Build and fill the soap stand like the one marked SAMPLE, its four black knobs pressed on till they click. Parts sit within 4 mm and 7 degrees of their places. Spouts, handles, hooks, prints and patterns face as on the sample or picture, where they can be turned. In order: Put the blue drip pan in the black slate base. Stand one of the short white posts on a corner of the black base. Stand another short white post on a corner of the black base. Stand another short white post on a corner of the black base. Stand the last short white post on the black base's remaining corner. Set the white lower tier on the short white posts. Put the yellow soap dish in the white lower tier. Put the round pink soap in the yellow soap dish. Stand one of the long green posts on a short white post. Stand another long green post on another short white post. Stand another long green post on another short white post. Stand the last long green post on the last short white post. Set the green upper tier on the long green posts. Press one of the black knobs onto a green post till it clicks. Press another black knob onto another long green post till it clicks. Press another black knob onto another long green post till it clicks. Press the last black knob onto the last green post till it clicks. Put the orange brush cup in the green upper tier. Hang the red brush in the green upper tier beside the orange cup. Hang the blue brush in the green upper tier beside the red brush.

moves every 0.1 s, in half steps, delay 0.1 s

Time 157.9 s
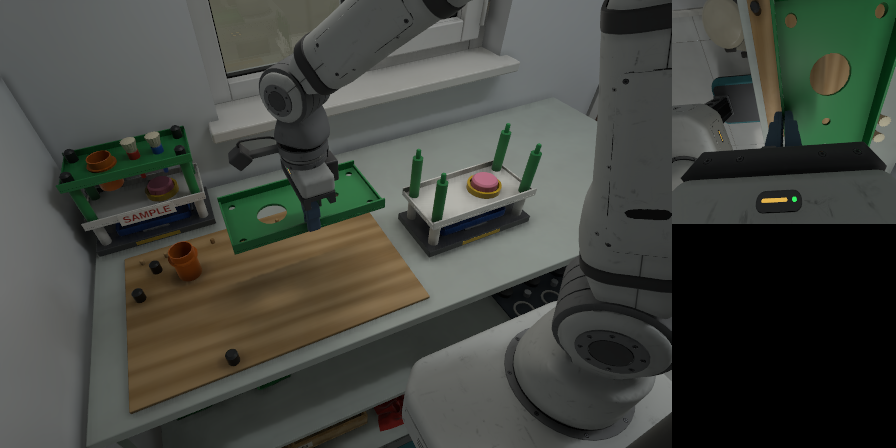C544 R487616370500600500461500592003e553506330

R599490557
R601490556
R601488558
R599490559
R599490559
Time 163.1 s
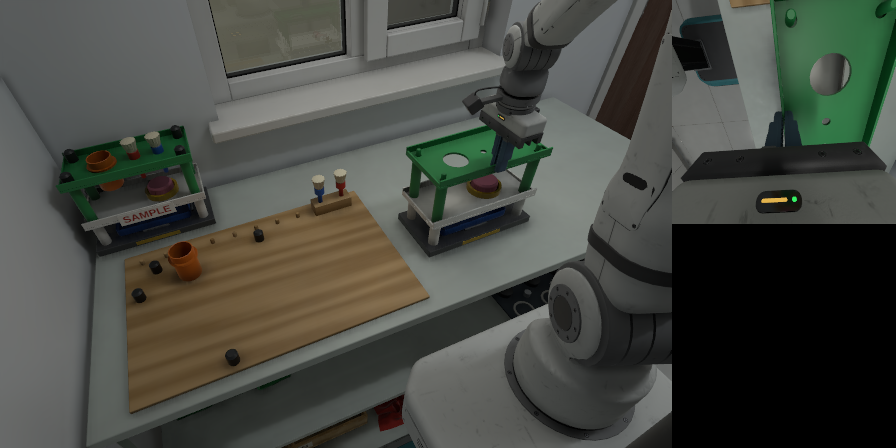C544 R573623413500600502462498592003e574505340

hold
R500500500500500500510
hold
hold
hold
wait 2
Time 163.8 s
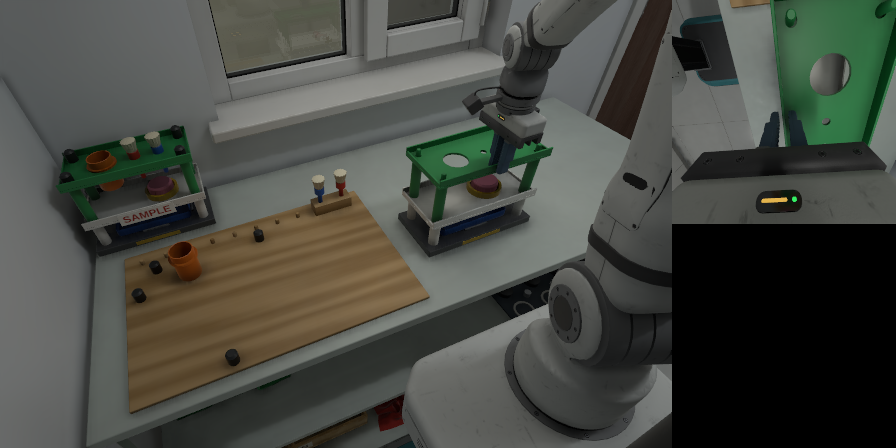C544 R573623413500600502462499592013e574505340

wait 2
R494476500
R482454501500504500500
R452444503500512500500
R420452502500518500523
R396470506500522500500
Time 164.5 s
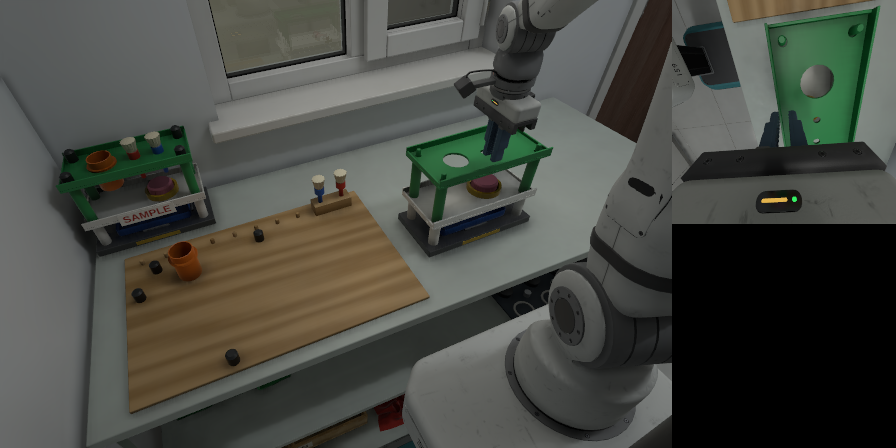C544 R566615413500600502467498594013e574504335

R386490504500526500500
R384506504500528500500
R384514504498528500500
R384520502498528502500
R384524502500526502500
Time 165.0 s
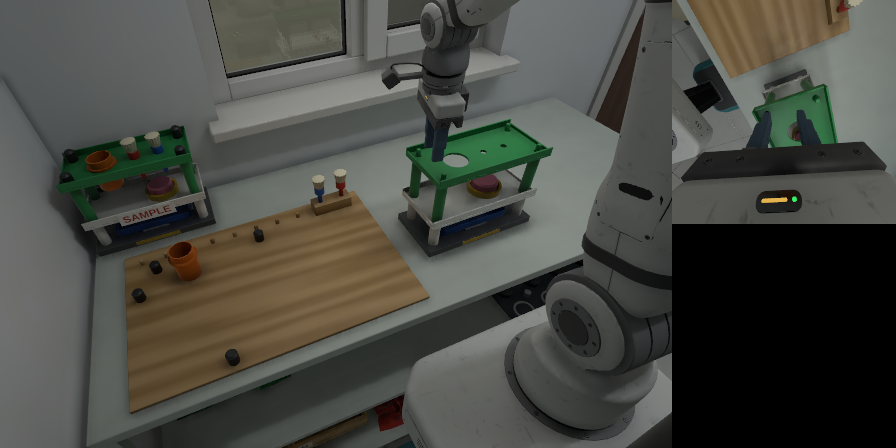C544 R540613413501600502487499599036e567505338

R386528504500526502500
R386528504500526502500
R384526506500528502500
R384526504500528502500
R384526504500526502500
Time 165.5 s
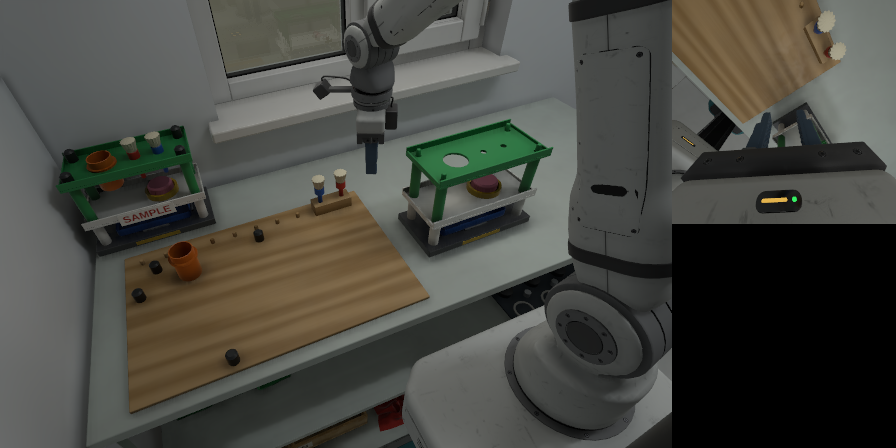C544 R508620413501600501513499599036e554510348

R386526504500526502500
R386526504500526502500
R386528504500528500500
R388534504500526500500
R390540504500526502500
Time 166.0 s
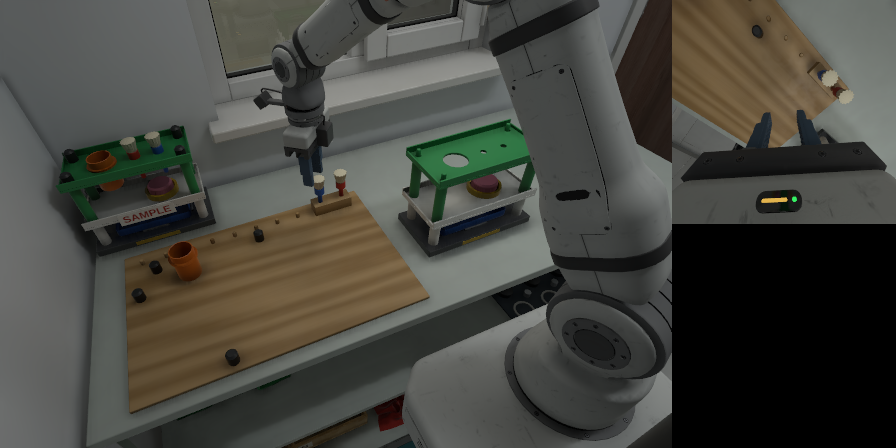C544 R482626414501600501533499594036e537519356

R394548504500524502500
R400558504500524502500
R410572503500520502500
R424584504500518502500
R444590503500514502500
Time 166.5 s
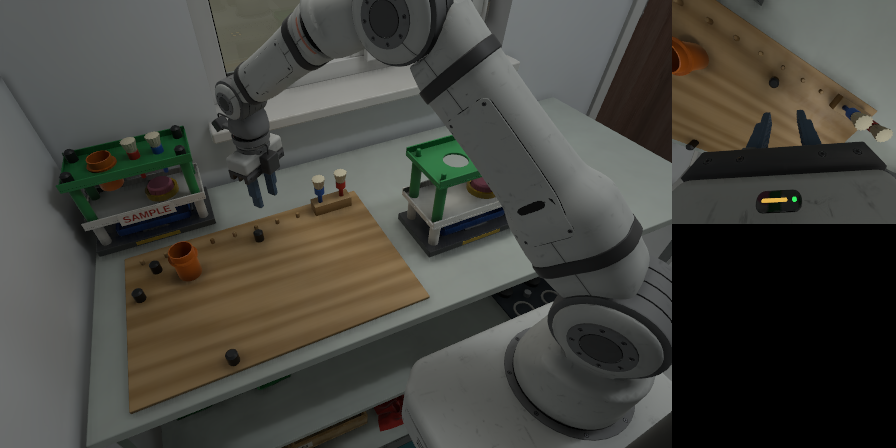C544 R454641414501600500554499584036e518534363

R462590502500508502500
R482570501
R494548500
R498522500
hold
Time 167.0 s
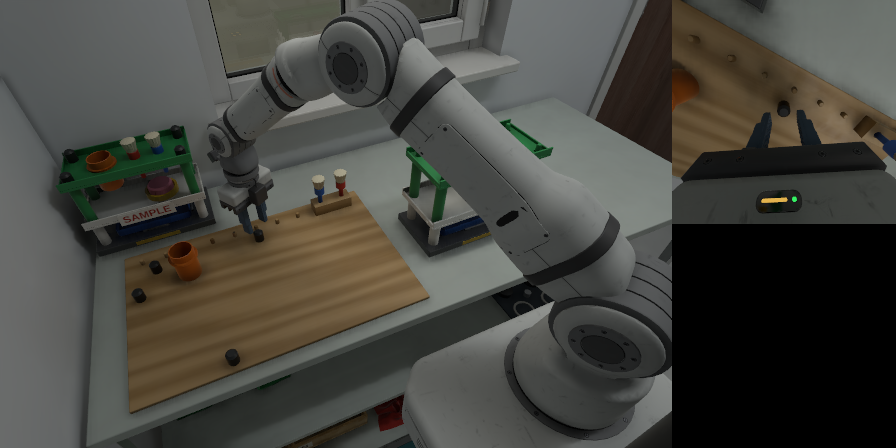C544 R447659414500600500558500581036e508548368

R500498500500502500500
R502498500
R502498500500500500500
R500500500
hold
R500500500
R500502500
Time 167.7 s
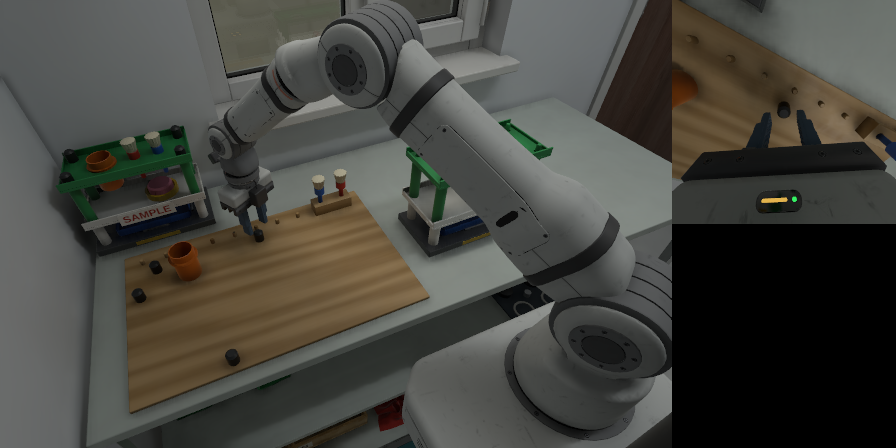C544 R447659414500600500558500581036e508548368

R502516500
R502530500
R500536498
R500528500
R500516498
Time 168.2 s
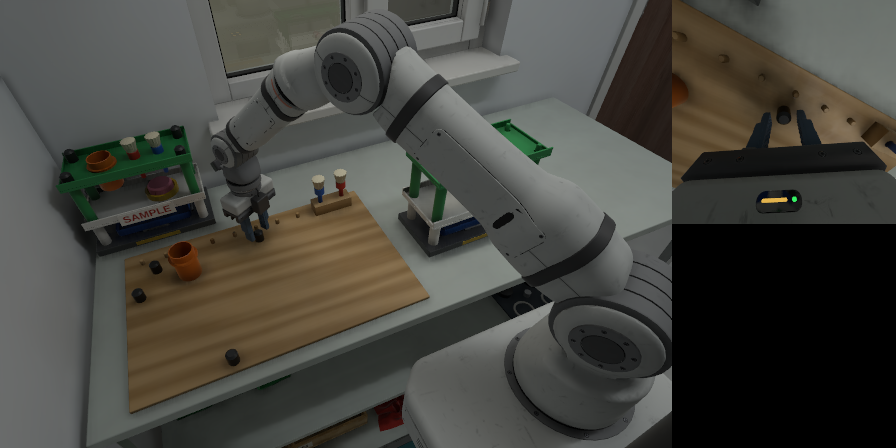C544 R447665414500600500558500581036e507551369

hold
R500500500
hold
R500500500500502502475
hold
R500498500500500500500
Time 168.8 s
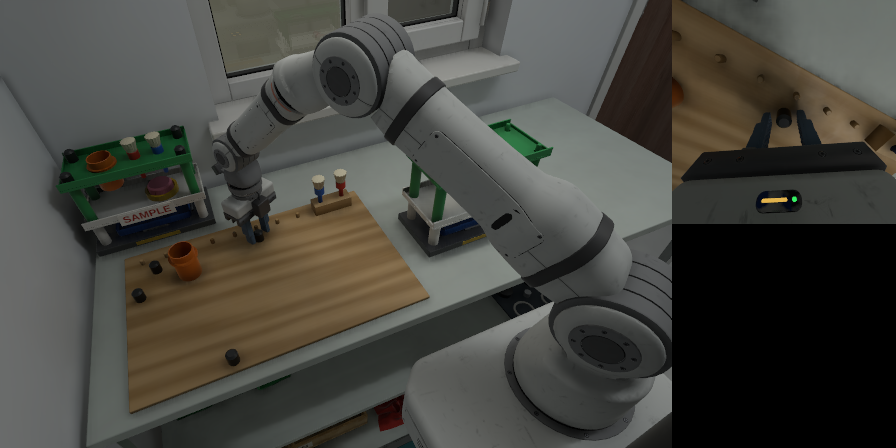C544 R447667414500600500559500581036e506552369

hold
hold
hold
R500498500
R500490500
R500476500
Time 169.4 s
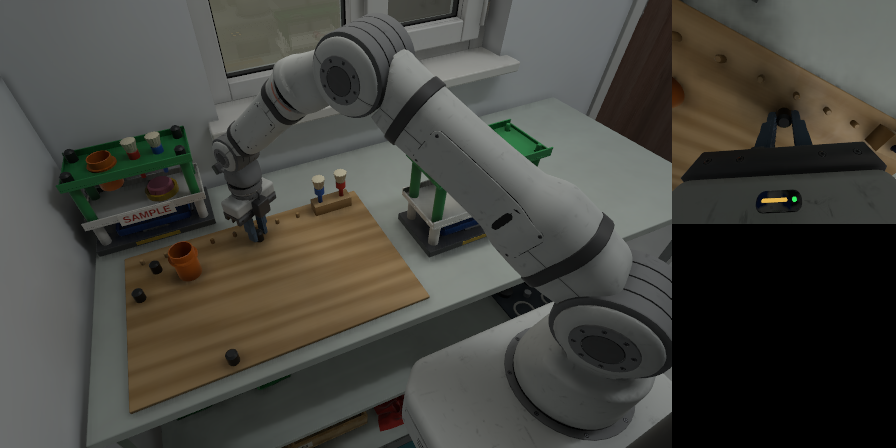C544 R447666414500600500559500581021e506552369

R502452500
R506428500
R512404501500502500500
R522392505
R535390508500504500500
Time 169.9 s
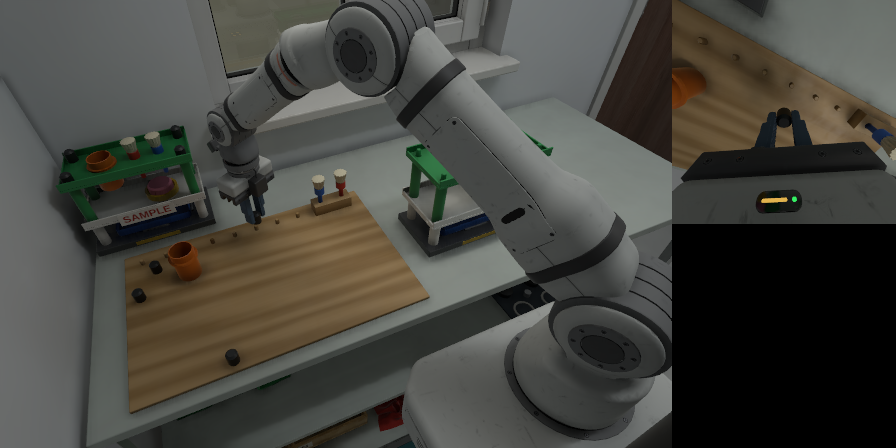C544 R448650414500600500559500580021e511544366

R547394509500506500500
R561404513500508498500
R575414516500508498500
R589430521500510498500
R599444523500512500500
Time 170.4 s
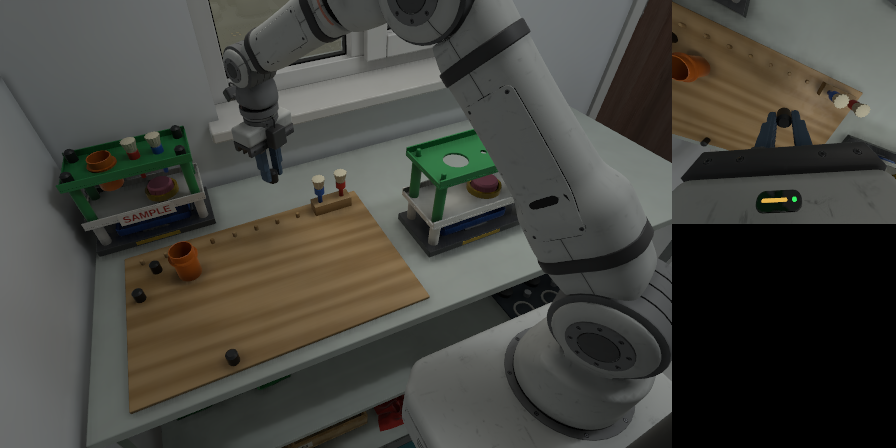C544 R461627417500600500563500578021e524529362

R605460522498512500500
R609472524498512500500
R613482524500512498500
R614488526500514498500
R613490524500514498500
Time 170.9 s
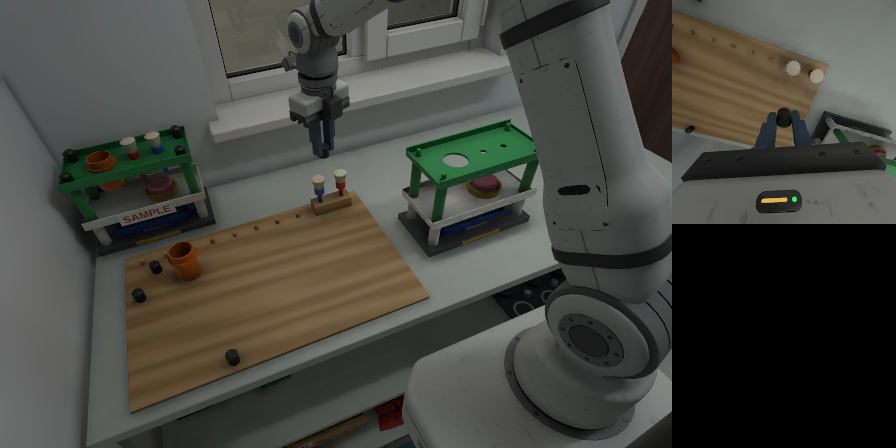C544 R490617425500600500572500570021e541519359

R614490526500512500500
R614488526500512500500
R614488526500514498500
R613490524500514498500
R613490524500512498500
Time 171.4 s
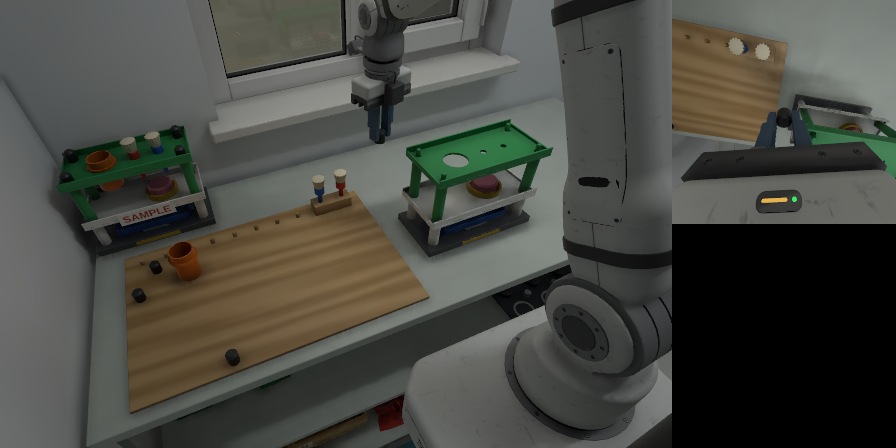C544 R519614432500600499580501560021e554514357

R613488524500512500500
R614490526500514498500
R614490526500514498500
R614490526502512498500
R614490526502512500500
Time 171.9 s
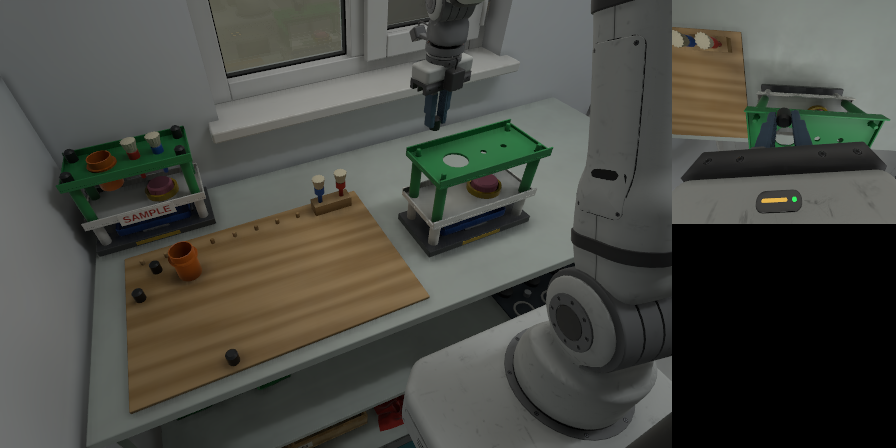C544 R545612438500600499586501552021e565512358

R614492526500514500500
R614496526500514500500
R612500526500512498500
R603508522500512498500
R589514519500510498500
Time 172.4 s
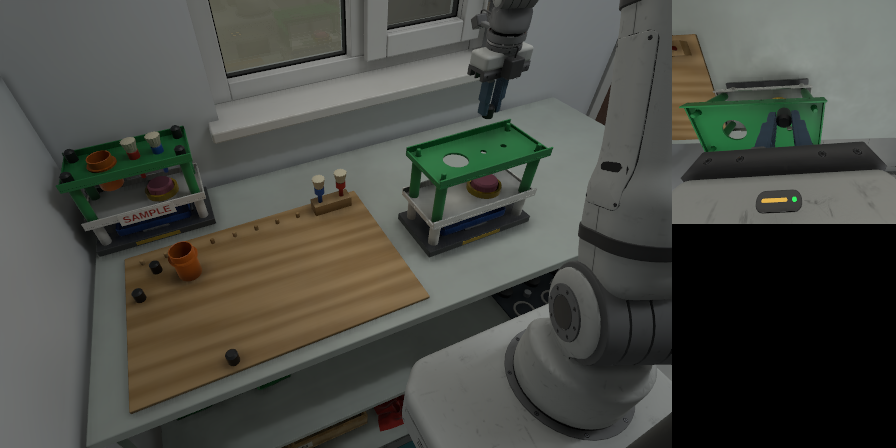C544 R577610446500600500591501541021e575513361

R561520513
R532520506500504500500
R510512503
hold
R500500500
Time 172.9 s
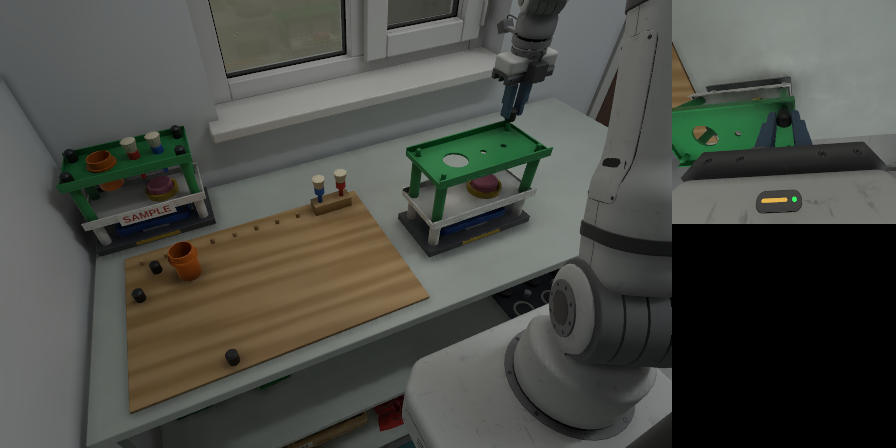C544 R588614449500600500593501537021e580516366

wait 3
R500502498
R498506496500500498500
R498510496
R498512498
R500512500
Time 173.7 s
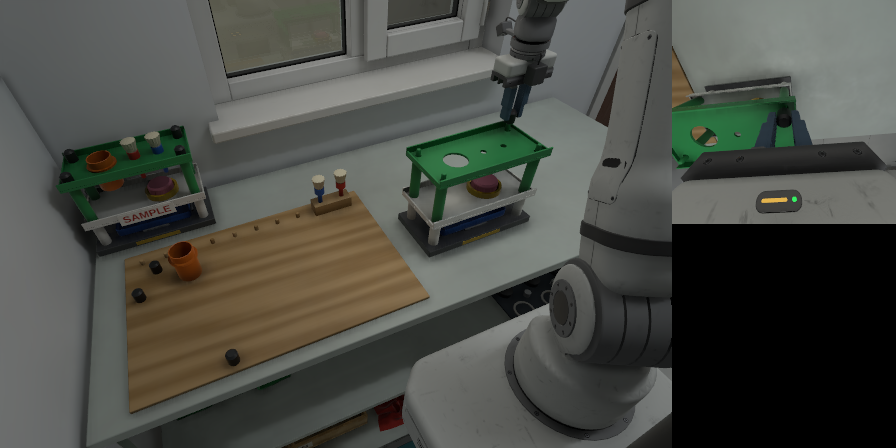C544 R587616448500600499593500537021e580516366

R502512500
R500512500
R500512500
R500510500
R500510500
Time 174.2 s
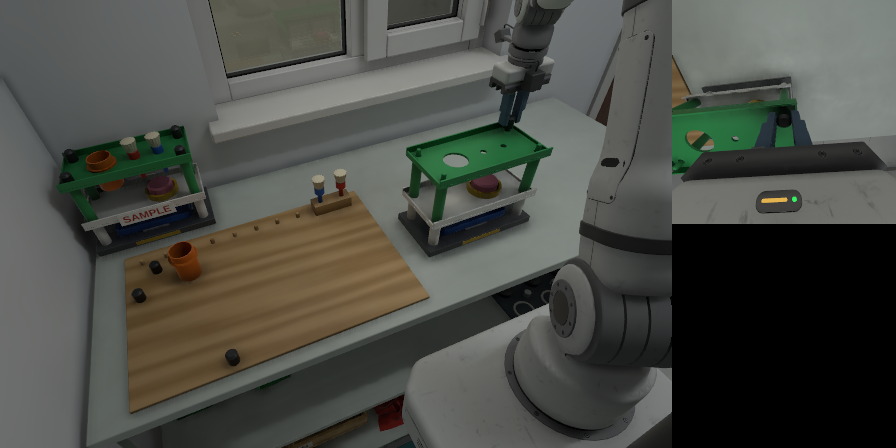C544 R587619448501600499593500537021e580516367

R500512498
R500512498
R500512500
R500518500
R500522500
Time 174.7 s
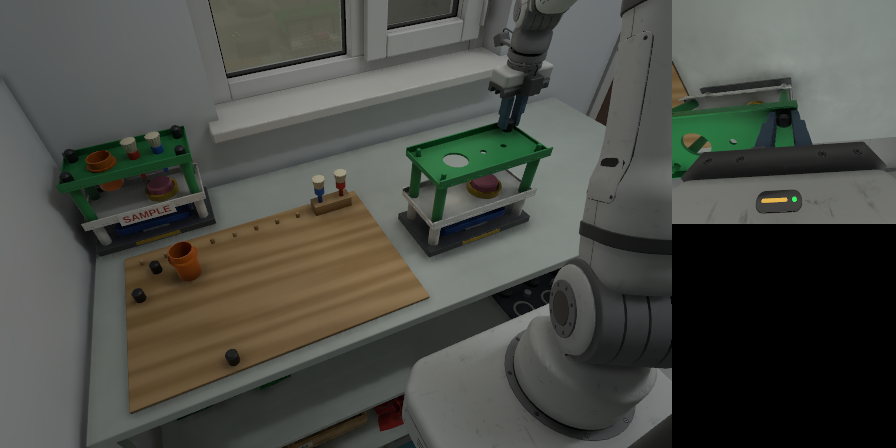C544 R588621448501600500593499537021e580517368

R500526498
R500530498
R500534498
R500536498
R500502502500500500500
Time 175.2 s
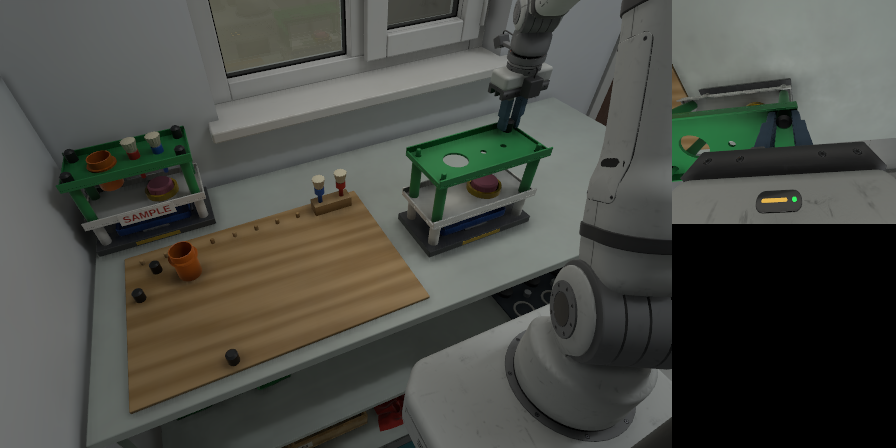C544 R588622449501600501593499536021e580517368

R500502500498500500500
hold
hold
hold
hold
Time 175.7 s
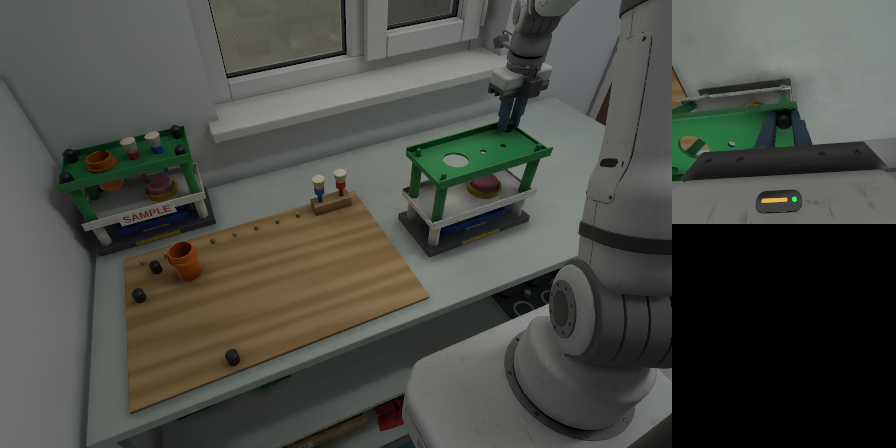C544 R588622449501600501593499536021e580517368

R500498498
R500496498498498500500
hold
hold
R500496498498500500511
hold
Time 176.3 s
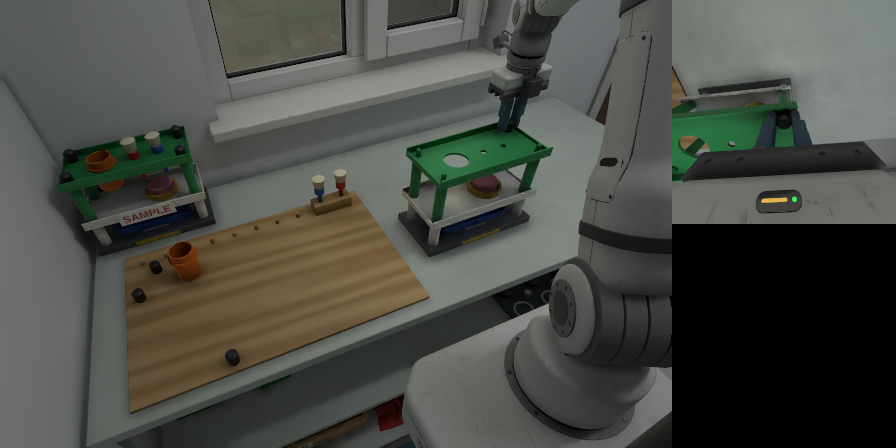C544 R588622449501600500593499537021e580517368

hold
hold
hold
hold
R498476500
R494452498
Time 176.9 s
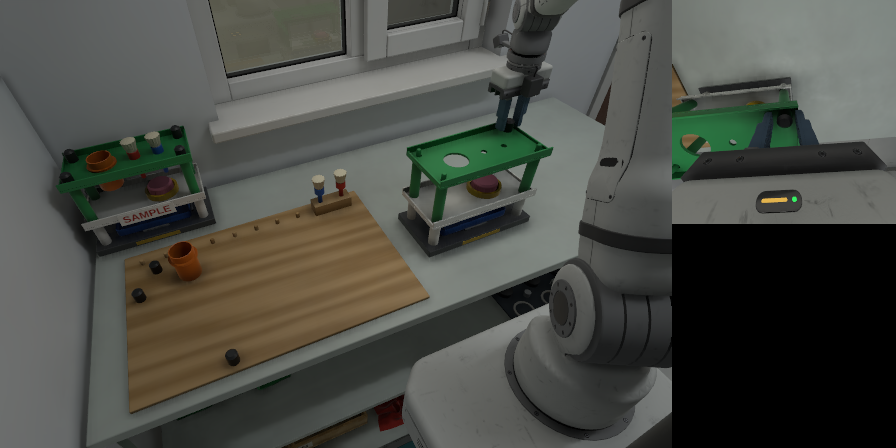C544 R588621448501600499593499537032e580517368

R471430492502498502500
R445428485502494502504
R417450479502490502500
R396482474502490500500
R388506470502490502500
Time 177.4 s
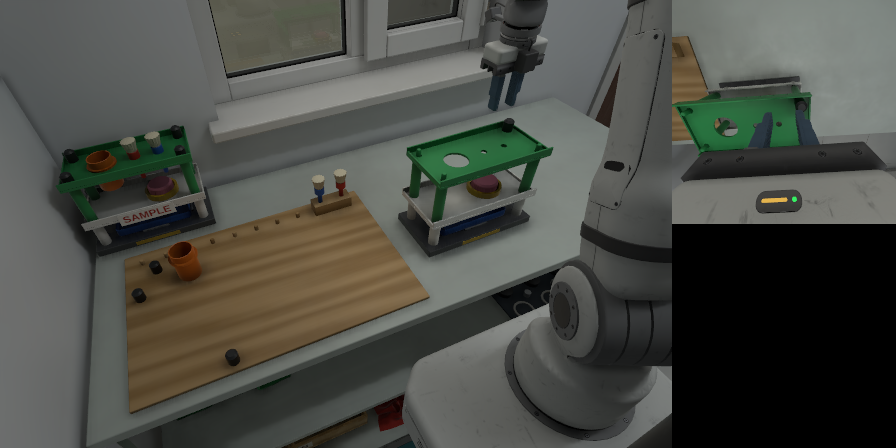C544 R578607446500600501591500540036e576512359

R386512468502488502500
R388516468502488502500
R386516470502488502500
R386516470502488504500
R386516470502488504500
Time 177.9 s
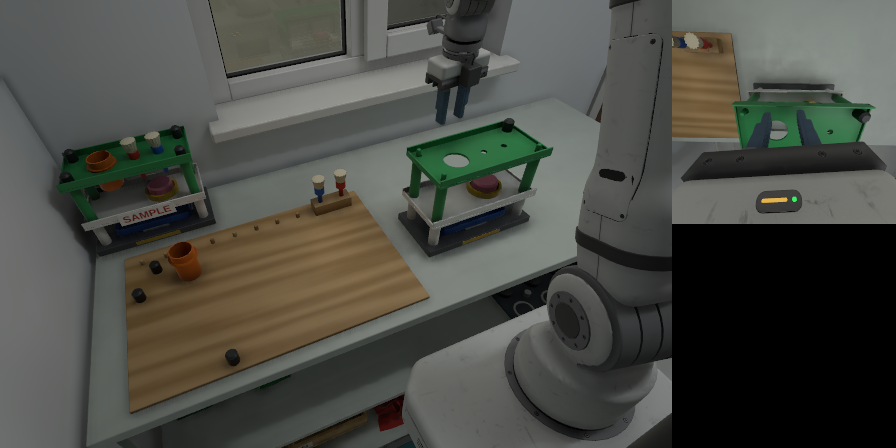C544 R552609438500600503587499548036e567510354

R388516470502488504500
R386516470502488502500
R386516470502488502500
R386516470502488504500
R388516470502488504500
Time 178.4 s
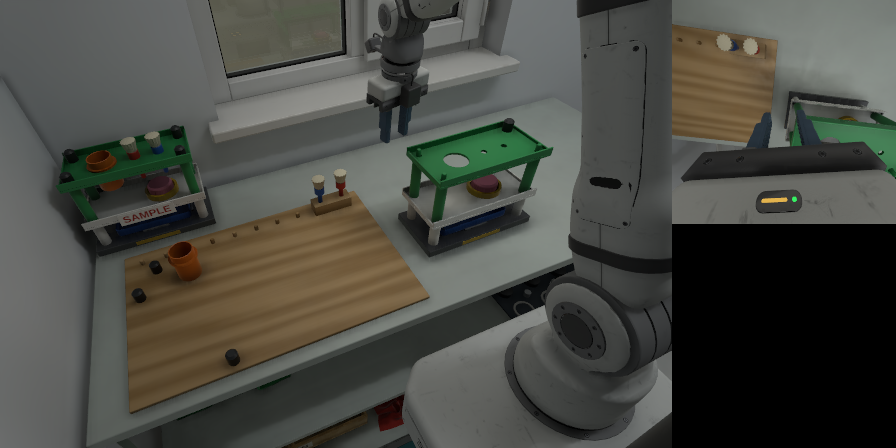C544 R520614429498600505581499558036e558511353

R388516470502488504500
R386514470502488504500
R386514470502490504500
R386516470502488502500
R388516470502488502500
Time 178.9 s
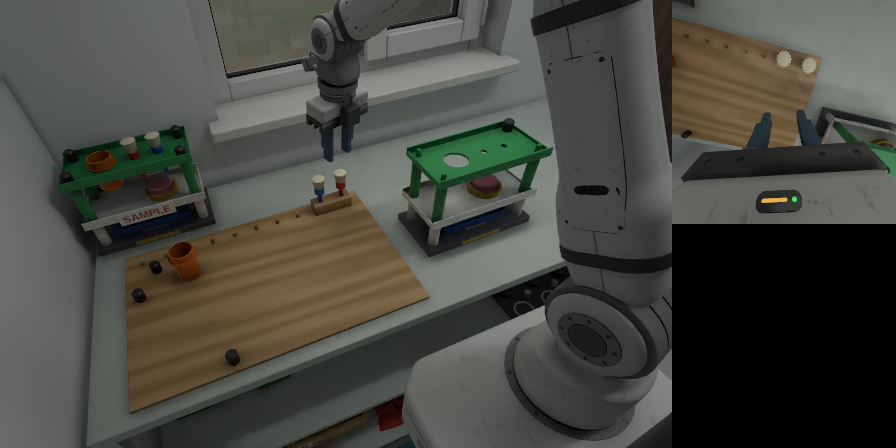C544 R491618420495600506575500566036e546514353

R388516470502488504500
R388514470502488504500
R386516470502488504500
R386516470502488504500
R386516470502488504500
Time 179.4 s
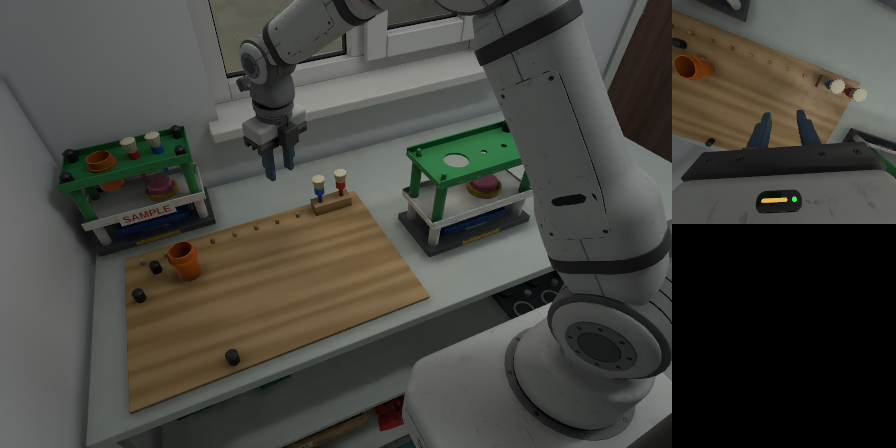C544 R463622412492599507568500574036e531521354

R386514470502488504500
R386516468502488504500
R386516470502488504500
R388516470502490504500
R388516470502490504500
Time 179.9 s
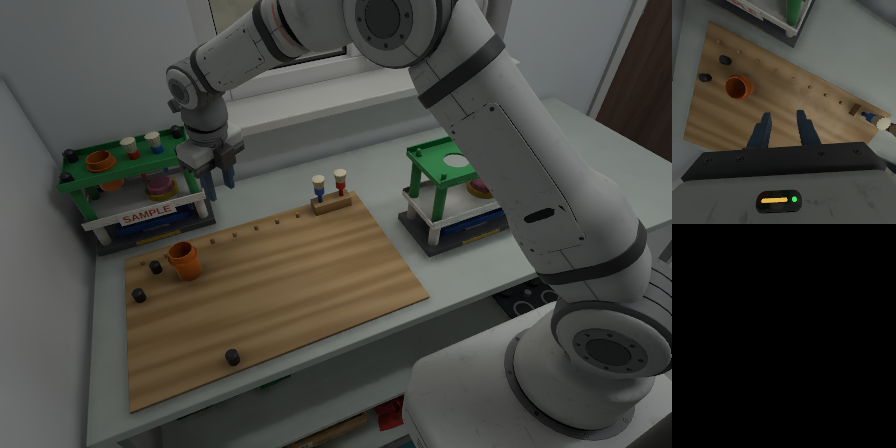C544 R434626403489599508559500581036e514533354

R386516470502488504500
R386518470502488504500
R392532472500488504500
R402552473500490504500
R425578480500492502500
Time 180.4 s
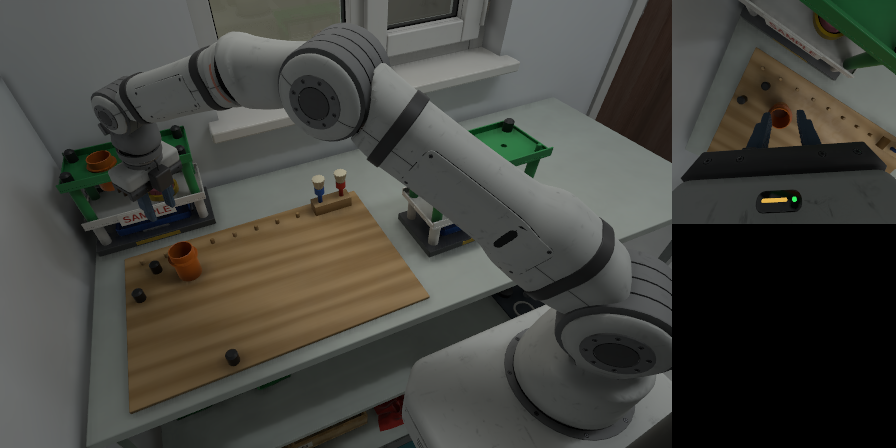C544 R408630396486599509552500585036e496552353

R447596485502494502500
R472600494
R486592497
R496566498
R500540500
